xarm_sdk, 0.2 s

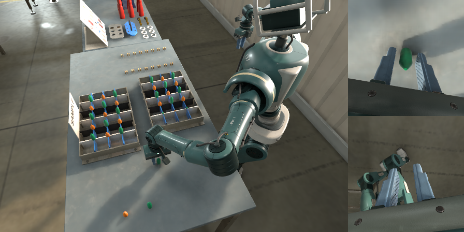R 268 -358 171, 0 0 -100, -38 -93 0, 24. L 288 501 21, 0 -1 -100, 65 76 0, 32. Base. Camera -28 860 898, 35 -54 -76, -84 -54 0
right.set_servo_cartesian([267.5, -357.9, 171.2, -179.9, 0.2, -22.2])
right.set_gripper_position(183)
left.set_servo_cartesian([287.9, 501.2, 21.2, -179.8, 0.3, 139.4])
left.set_gripper_position(245)
base.move(0.0, 0.0, 0.0)

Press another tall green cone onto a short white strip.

right.set_servo_cartesian([267.4, -358.1, 171.1, -179.9, 0.2, -22.2])
left.set_servo_cartesian([287.7, 500.6, 16.2, -180.1, 0.4, 139.5])
base.move(0.0, -0.1, 0.0)
